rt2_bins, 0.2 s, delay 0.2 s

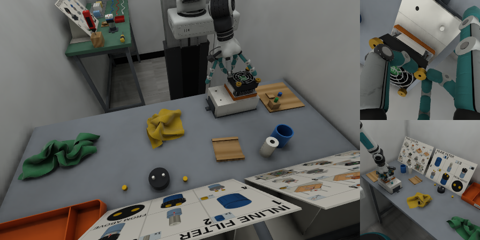R 423 78 147, 21 21 -95, -92 37 -12, 21, tips 0 -19 130, 97 -31 142, 15 9 129, 1 18 130, -91 -29 145. Base. Camera 979 -234 578, -64 9 -76, 20 98 -6

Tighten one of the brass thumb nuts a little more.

0 130 130 142 113 124 173 220 128 127 130 131 127 125 126 130 130 123 128 130 120 126 124 128 128 128
